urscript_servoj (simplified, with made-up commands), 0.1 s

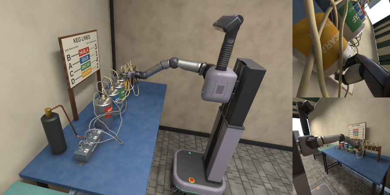R joints 99 15 4 46 -51 56 -50, 776 -216 227, 98 -20 6, 19 97 18, 8, tips 8 28 104, 21 49 107, 4 49 106, -8 36 47. Torso joints 718. Base. Camera 353 1041 726, 13 -87 -48, -98 -18 5
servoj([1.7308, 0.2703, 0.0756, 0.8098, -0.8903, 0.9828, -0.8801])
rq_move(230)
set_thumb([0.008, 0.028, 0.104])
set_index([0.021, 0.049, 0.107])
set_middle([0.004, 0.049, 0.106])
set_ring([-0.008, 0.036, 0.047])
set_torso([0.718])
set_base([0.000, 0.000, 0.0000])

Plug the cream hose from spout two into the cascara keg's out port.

servoj([1.6808, 0.2684, 0.0713, 0.7602, -0.8950, 0.9661, -0.8633])
rq_move(255)
set_thumb([0.015, 0.049, 0.097])
set_index([0.018, 0.036, 0.102])
set_middle([0.004, 0.038, 0.101])
set_ring([-0.008, 0.037, 0.047])
set_base([0.000, 0.000, -0.0002])
